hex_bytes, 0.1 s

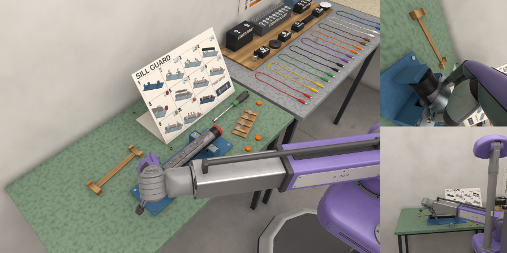R -121 843 529, 37 85 36, -71 0 71, 26, tips 15 17 122, 15 81 123, 6 34 82, -9 30 74, -17 31 66. Base. Camera 929, -2 75 66, 100 2 0

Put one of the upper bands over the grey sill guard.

800800800800800800E298008008008008008008017FF7E08027F57DC8077FF7DE800800800
